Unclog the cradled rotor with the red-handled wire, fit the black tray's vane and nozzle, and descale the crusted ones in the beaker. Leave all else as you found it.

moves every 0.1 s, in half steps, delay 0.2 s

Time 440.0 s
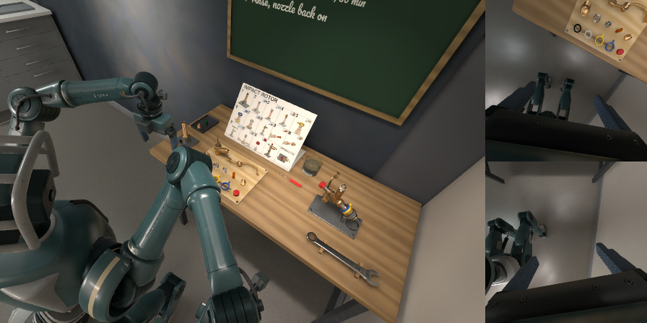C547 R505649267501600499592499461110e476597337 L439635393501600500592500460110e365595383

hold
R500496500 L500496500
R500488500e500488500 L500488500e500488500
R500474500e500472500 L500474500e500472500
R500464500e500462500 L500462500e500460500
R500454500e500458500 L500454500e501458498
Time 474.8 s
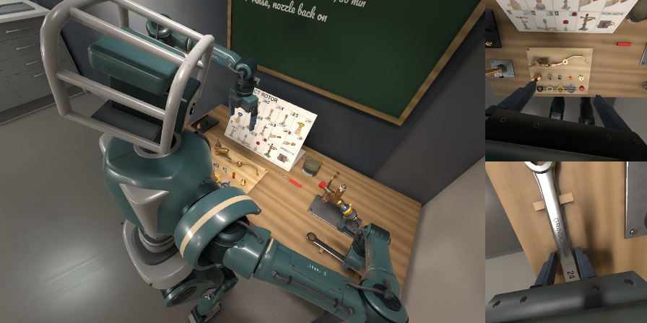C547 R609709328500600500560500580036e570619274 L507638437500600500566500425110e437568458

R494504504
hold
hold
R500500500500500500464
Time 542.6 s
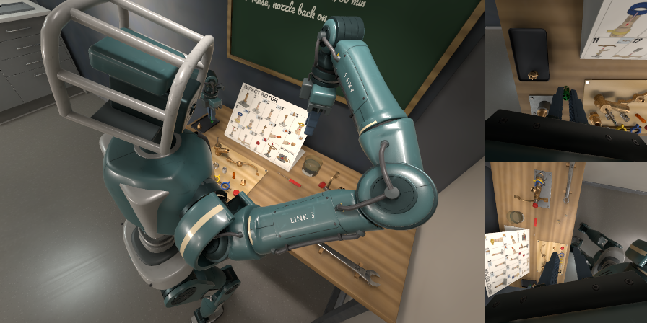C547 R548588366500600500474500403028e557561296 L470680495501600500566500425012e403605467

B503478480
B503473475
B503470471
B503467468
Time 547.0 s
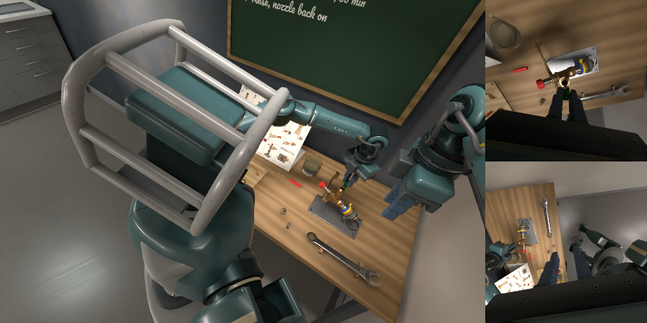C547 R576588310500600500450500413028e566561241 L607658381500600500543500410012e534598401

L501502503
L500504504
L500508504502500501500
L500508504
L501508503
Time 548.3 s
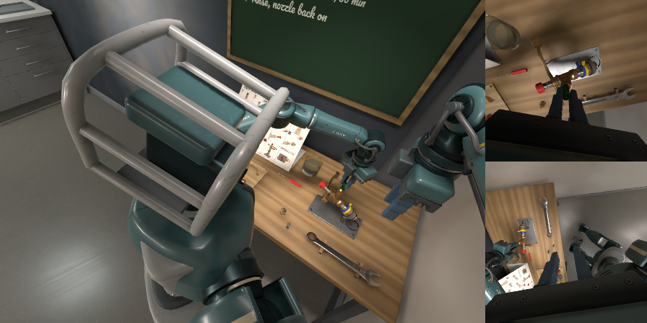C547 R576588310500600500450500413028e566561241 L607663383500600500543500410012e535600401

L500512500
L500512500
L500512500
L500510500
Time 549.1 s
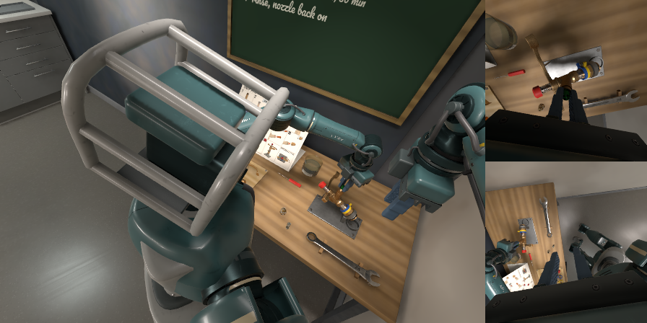C547 R576588310500600500450500413028e566561241 L607668383500600500543500410012e535603401

L500500500
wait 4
L500500500500500500514
hold
hold
hold
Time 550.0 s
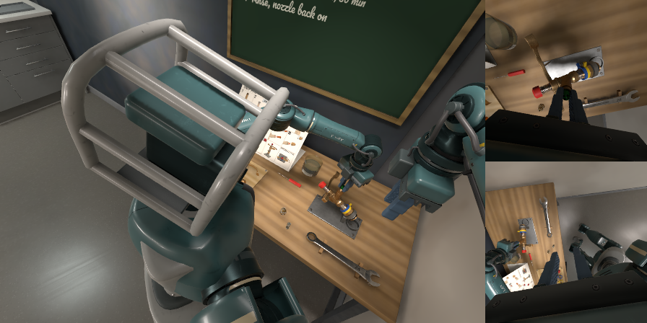C547 R576588310500600500450500413028e566561241 L607668383500600500543500410020e535603401

L500492500500498500506
L500476500500496500500
L495462502500480500500
L487456503501448498500
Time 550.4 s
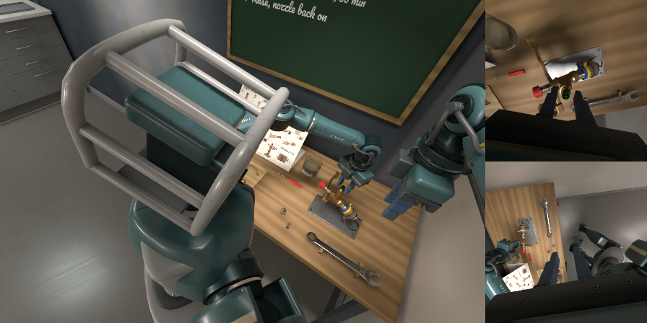C547 R576588310500600500450500413028e566561241 L607668383500600500544500410032e535602401

L480462503501420498500
L472472506500404500500
L465482507500398500500
L460490509500396500500e471466530
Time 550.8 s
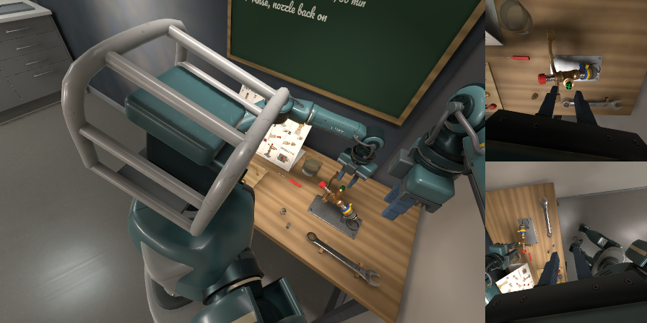C547 R576588310500600500450500413028e566561241 L604659383501600501572500431032e532597404

L457496510500396500500
L458500508500400500500
L461504507500414500500
L462506508499438502500
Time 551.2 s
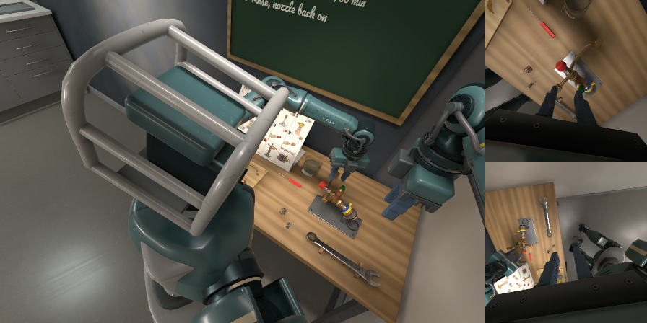C547 R576588310500600500450500413028e566561241 L595657385501600501600499510032e525589412

L470506505499464502500
L486504502500484500500
hold
hold
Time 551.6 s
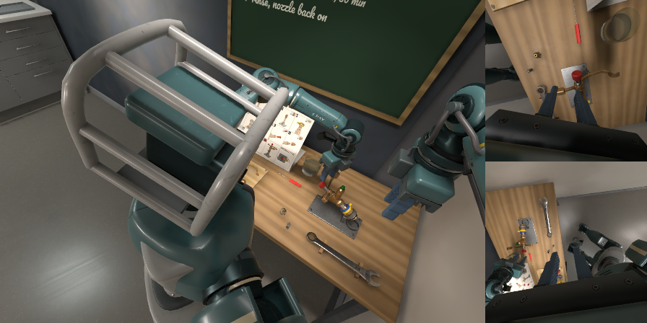C547 R576588310500600500450500413028e566561241 L588658386500600500588500547032e521587416

hold
B497504507
B492511519
B487519533
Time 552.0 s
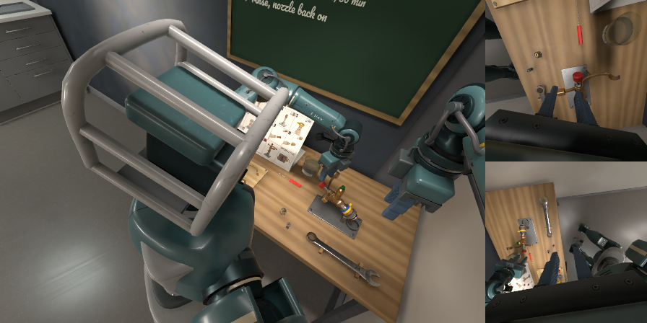C547 R576588310500600500451500413028e566561241 L588658387500600500587500549032e521586416

B482525544
B479528550
B478529552
B479528549
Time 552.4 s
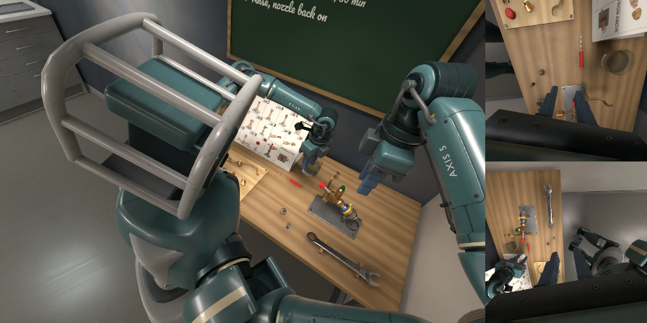C547 R564588329500600500462500407028e563561259 L566658406500600500580500559032e496587427

B483524542
B488517531
B493509517
hold
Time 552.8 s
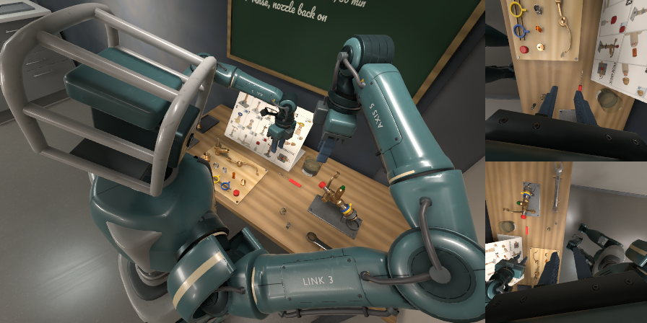C547 R550588345500600500473500404028e559561274 L543658422500600500573500569032e473587434

hold
hold
hold
hold
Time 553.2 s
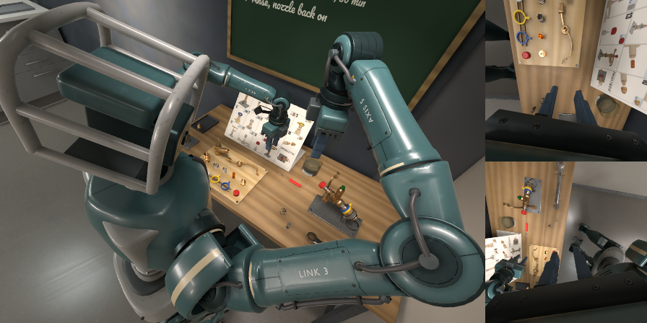C547 R548588347500600500475500403028e557561277 L540658423500600500572500570032e467587435

hold
hold
L487490513
L469482531
L443486554
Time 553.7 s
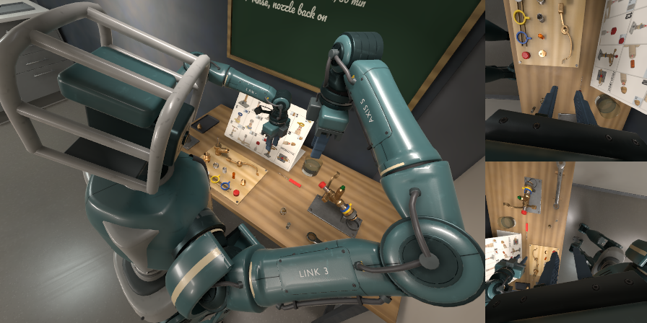C547 R548588347500600500475500403028e557561277 L540658424500600500572500570032e467587435

L424498571
L411508583
L407514587e407508534
L407518590e409512526
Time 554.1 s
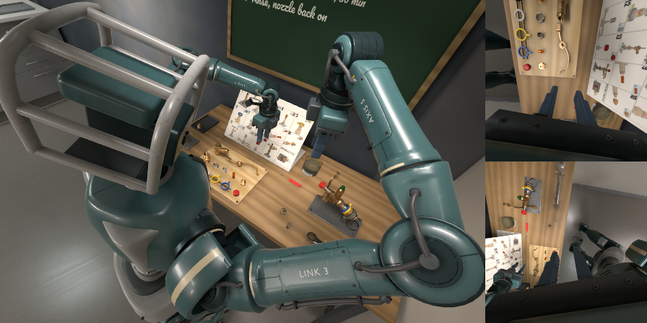C547 R548588347500600500475500403028e557561277 L526656437500600501572499570032e450586443

L408518588e411518520
L407522587e416524516
L408522588
L408524588500500500500e424538509
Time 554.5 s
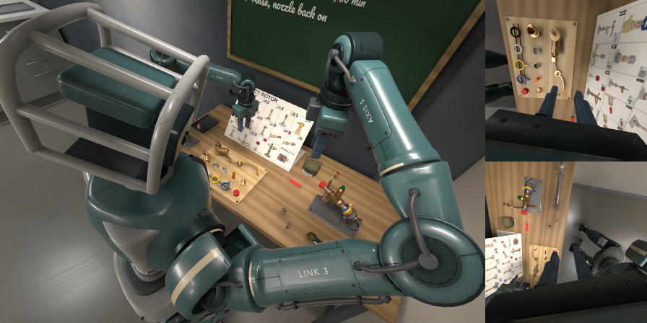C547 R548588347500600500475500403028e557561277 L505660456500600500572499570032e430590448

L408526588e430542505
L408530588e442532500
L409530586
L410534585
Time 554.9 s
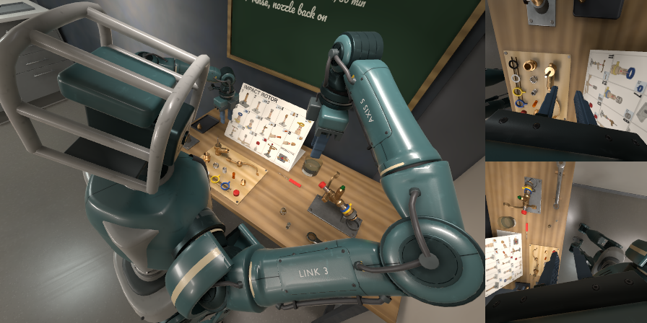C547 R548588347500600500475500403028e557561277 L485665475501600500572500570032e414598449

L412538585
L414544586
L416552583
L423562573500500500500
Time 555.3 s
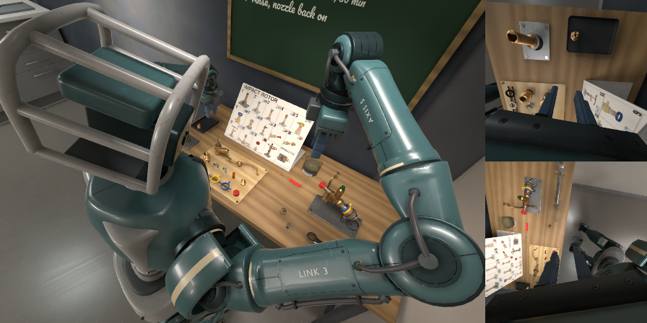C547 R548588347500600500475500403028e557561277 L468672492500600500572500570032e408602448

L435570561
L460566540
L481552520
L495528506
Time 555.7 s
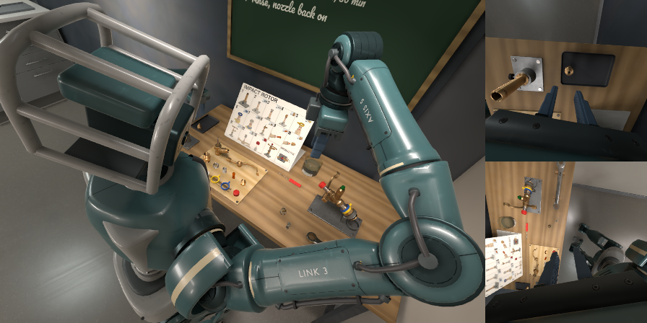C547 R548588347500600500475500403028e557561277 L449687509500600499571500570032e411610449

L499510502
hold
hold
hold
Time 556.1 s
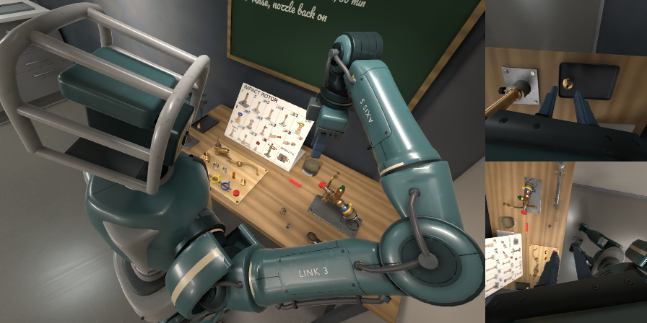C547 R548588347500600500475500403028e557561277 L448692510500600500572500570032e412612450

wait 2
L503504499500482500500
L504510500500460500500
L504512500500436500500
L503512499500414500500
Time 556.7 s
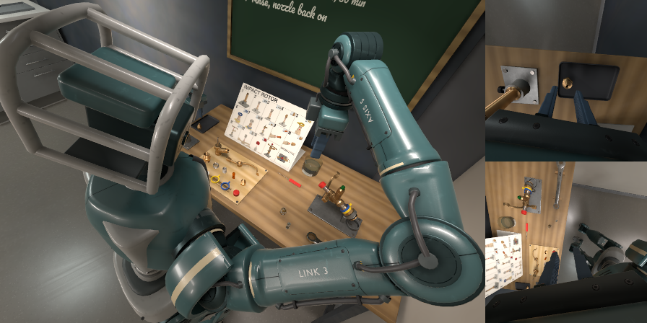C547 R548588347500600500475500403028e557561277 L448693510500600500568500573032e412612450

L503512499499402502500
L502512501499396502500
L502510501502394501500
L503510499502396501500
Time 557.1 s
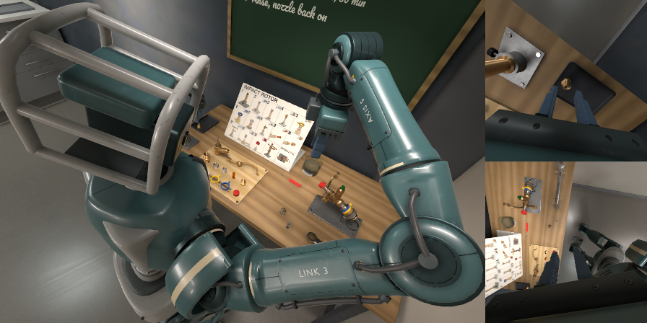C547 R548588347500600500475500403028e557561277 L449695510500600500515500599032e414613450

L503512499500396500500
L502512501500396500500
L500512500500402500500
L500514500500414500500
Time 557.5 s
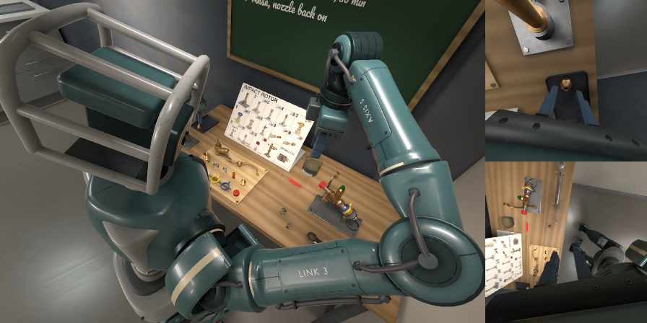C547 R548588347500600500475500403028e557561277 L449698510500600500441500581032e415614450

L500522500500442500500
L500530500500470500500
L500534500
L502532501500498500500
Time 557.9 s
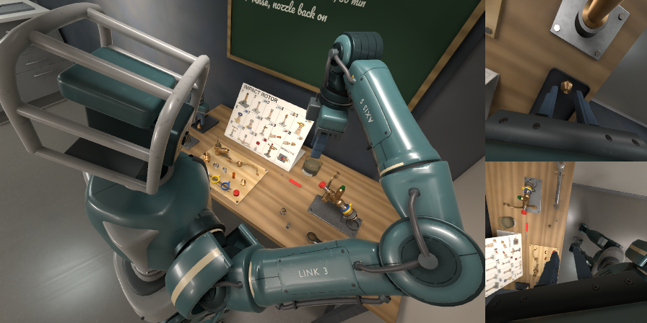C547 R548588347500600500475500403028e557561277 L449701510500600500405500532032e416616450

L501526498
L500520500502500501468
L500512500
hold
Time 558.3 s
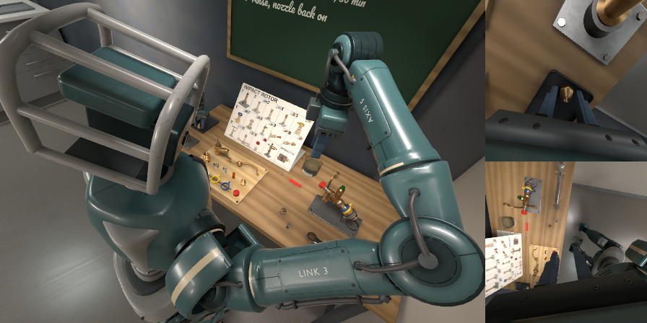C547 R548588347500600500475500403028e557561277 L450708510500600500404500527032e419620450

hold
hold
hold
L500482500
L501458498
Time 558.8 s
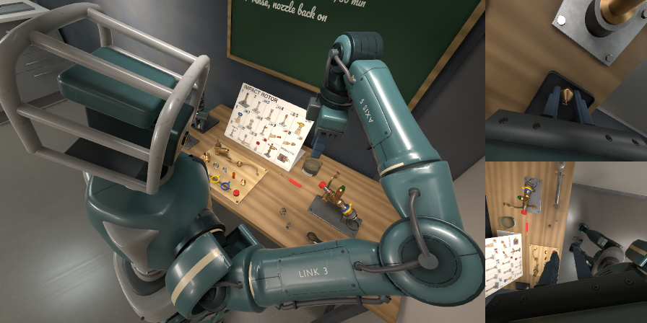C547 R548588347500600500475500403028e557561277 L450709510500600501404500527023e420620450

L511434488500498500500
L527418473500494500500
L548414455497488501500
L566416437497482501500e474466494
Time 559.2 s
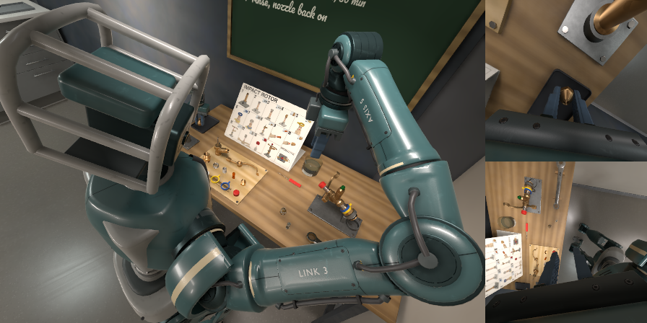C547 R548588347500600500475500403028e557561277 L451699508500600501403500526023e415615450

L577424427500476500500
L582432423500472500500
L583440421497472501500
L584446419497472501500
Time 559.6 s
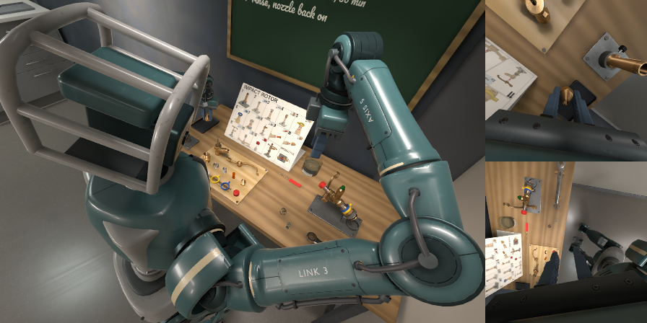C547 R548588347500600500475500403028e557561277 L466681495500600501401500511023e410607449

L587450416500472500500
L587450416500472500500e546470503
L587452416500472500500e555466501
L588456415498470499500e564466499
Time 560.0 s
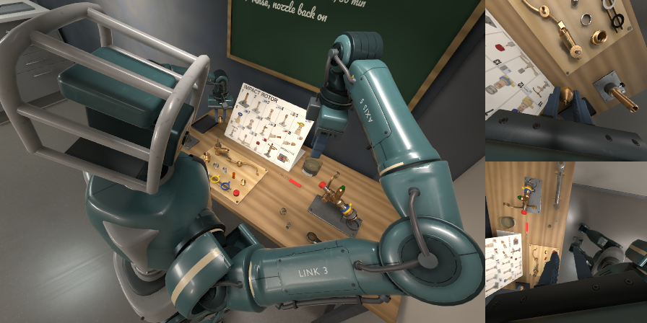C547 R548588347500600500475500403028e557561277 L485670477500600501400500490023e415602450

L588458415498470499500
L590458415500472500500
L587460416500478500500
L583464421500484500500
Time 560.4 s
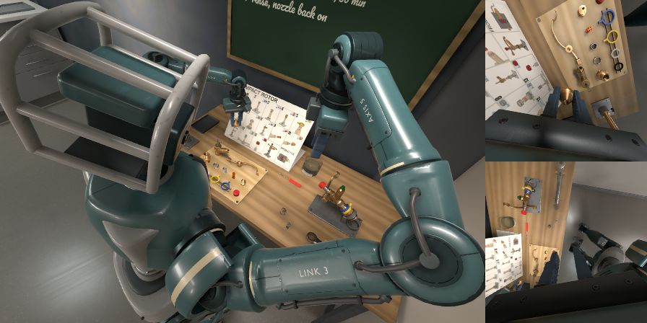C547 R548588347500600500475500403028e557561277 L504660458500600500405500469023e428594449

L565472439500490500500
L547480456
L522490478
hold
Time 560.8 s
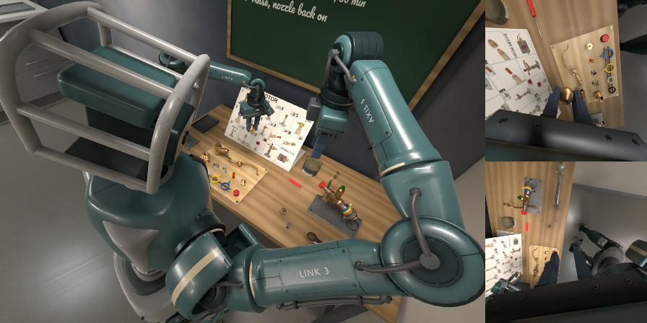C547 R548588347500600500475500403028e557561277 L520653443499600501409500459023e445589446

L500500500
hold
B500500499
B502498492
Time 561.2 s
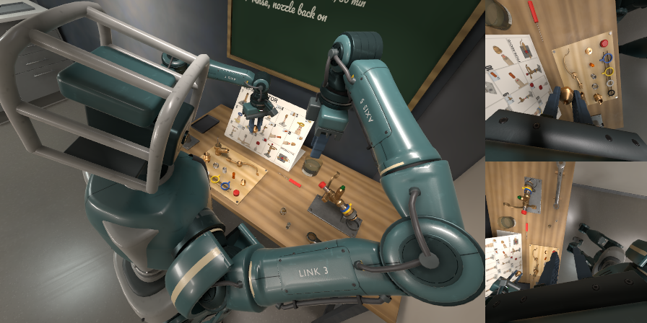C547 R548588347500600500475500403028e557561277 L522652441500600500409500459023e448589445

B505495480
B509491465
B512488452
B515485441
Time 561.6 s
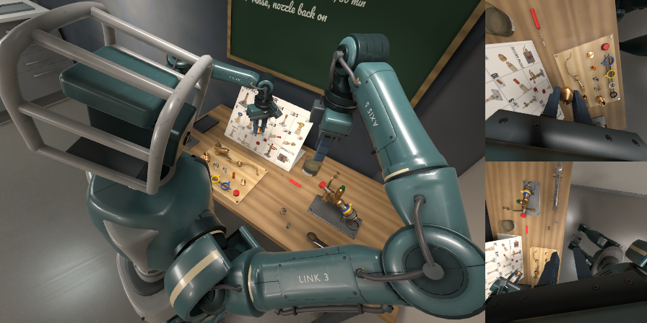C547 R551588343500600500471500404028e557561274 L528652438500600500407500463023e452589445

B516483434
B517482429
B517481428
B517482430
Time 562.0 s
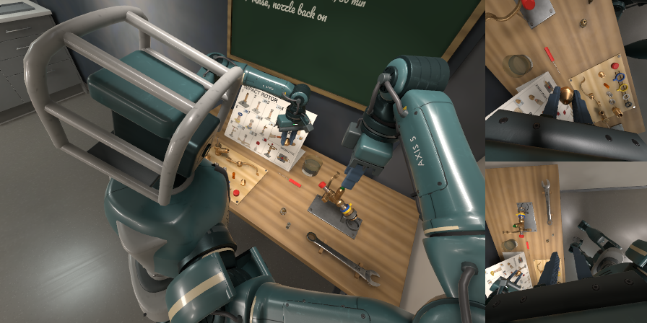C547 R564588320500600500452500413028e556561250 L562652418500600500401500484023e491589440

B516484435
B514486443
B511488453
B508491466
